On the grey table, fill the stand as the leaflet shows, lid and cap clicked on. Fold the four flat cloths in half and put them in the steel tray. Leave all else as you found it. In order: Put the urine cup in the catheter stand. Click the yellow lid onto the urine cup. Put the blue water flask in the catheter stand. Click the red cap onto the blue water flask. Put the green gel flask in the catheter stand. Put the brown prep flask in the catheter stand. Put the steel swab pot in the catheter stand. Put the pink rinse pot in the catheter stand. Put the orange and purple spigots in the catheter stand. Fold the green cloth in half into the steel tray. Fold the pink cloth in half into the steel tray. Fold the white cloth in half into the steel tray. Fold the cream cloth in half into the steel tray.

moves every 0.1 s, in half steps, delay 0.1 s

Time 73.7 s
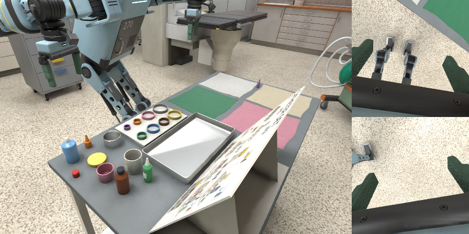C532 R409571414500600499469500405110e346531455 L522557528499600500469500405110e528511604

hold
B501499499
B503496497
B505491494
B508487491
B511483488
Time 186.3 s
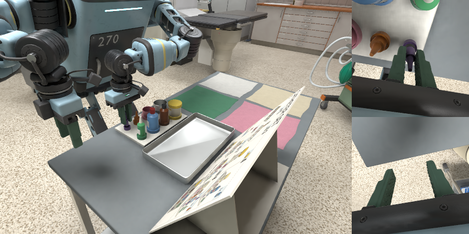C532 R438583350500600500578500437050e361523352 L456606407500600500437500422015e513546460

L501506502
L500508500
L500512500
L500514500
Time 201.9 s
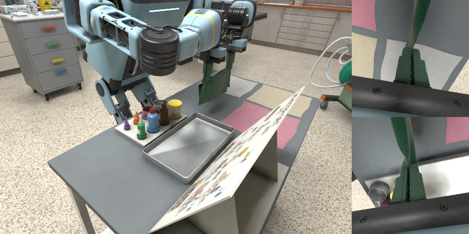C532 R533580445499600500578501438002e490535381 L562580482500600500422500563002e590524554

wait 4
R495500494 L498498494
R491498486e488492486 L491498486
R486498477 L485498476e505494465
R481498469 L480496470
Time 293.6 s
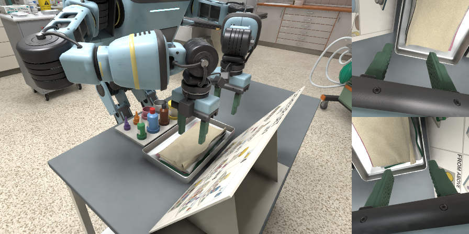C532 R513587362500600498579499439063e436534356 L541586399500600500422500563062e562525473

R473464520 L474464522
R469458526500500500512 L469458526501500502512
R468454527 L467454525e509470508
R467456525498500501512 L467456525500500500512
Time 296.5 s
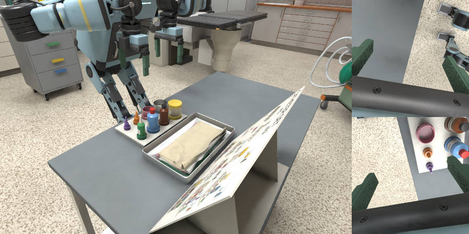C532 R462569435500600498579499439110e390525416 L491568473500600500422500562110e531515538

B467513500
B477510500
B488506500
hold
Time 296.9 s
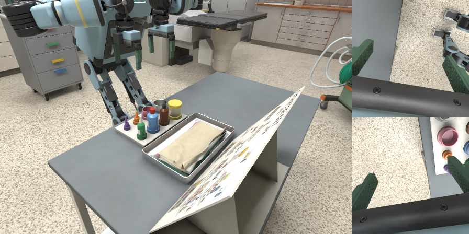C532 R455568448500600498579499439110e381525430 L484568486500600500422500563110e522515552

hold
hold
hold
hold
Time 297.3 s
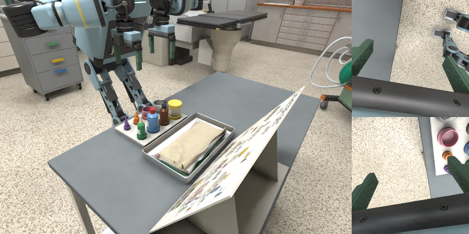C532 R456569447500600498579499439110e381525431 L484568485500600501422499562110e522515552

hold
hold
hold
hold
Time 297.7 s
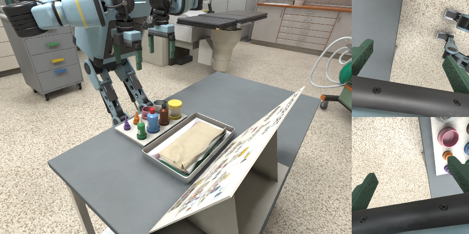C532 R456569448500600498579499439110e381525431 L484568485500600501422499563110e522515552

hold
hold
hold
hold
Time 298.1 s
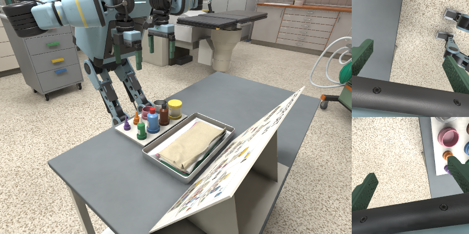C532 R455569448500600498579499439110e381525431 L484568485500600501422499563110e522515553

hold
hold
hold
hold
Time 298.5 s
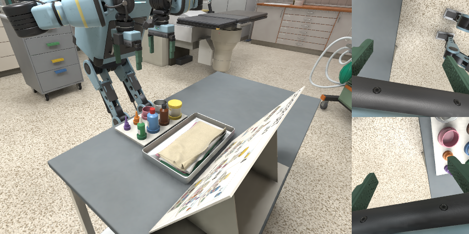C532 R455569448500600498579499439110e381525431 L484568485500600501422499563110e522515553

done
